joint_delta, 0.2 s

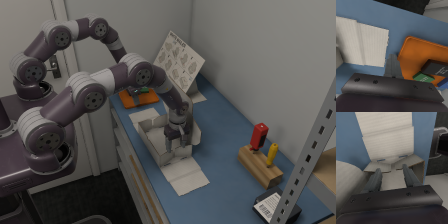R joints -10 63 9 75 1 34 -82, 526 -107 84, -2 0 -100, -100 -1 2, 58. L joints 15 55 26 77 11 14 -26, 506 301 54, 16 -1 -99, 0 100 -1, 0. Torso joints 867. Base. Camera 105 -848 956, 36 69 -63, 89 -45 1

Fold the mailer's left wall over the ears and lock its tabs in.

R502524498481500507499503 L491569480442482510526500 T499 B500500500
